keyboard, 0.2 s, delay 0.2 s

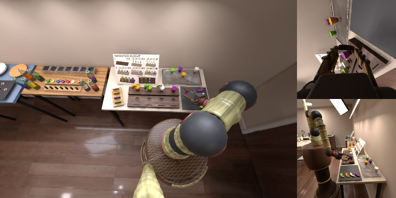R 330 895 501, -42 54 73, 5 82 -58, 60. Camera 1029, 0 90 44, 100 0 0

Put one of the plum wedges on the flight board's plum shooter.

> a22 r11 w9 i7 q9 l10 x1
